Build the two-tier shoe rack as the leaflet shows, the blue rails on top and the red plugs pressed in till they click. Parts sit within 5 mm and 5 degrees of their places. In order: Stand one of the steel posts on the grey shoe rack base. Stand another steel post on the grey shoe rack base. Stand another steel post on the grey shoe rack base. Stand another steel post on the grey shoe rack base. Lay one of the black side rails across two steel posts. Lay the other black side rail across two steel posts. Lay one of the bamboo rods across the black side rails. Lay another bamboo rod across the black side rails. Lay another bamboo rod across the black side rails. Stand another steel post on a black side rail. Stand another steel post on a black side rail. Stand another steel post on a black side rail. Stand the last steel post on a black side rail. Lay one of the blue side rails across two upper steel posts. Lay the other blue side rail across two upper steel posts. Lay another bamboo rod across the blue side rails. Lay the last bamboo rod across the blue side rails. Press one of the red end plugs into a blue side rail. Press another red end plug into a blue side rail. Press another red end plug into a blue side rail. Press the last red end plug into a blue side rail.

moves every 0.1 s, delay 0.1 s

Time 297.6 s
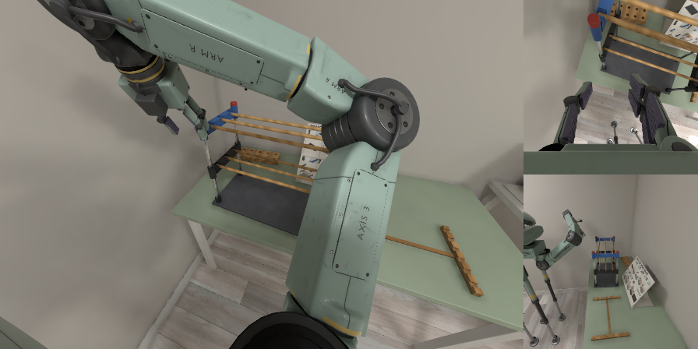C540 R458544347504587550600500493060e539526311

done
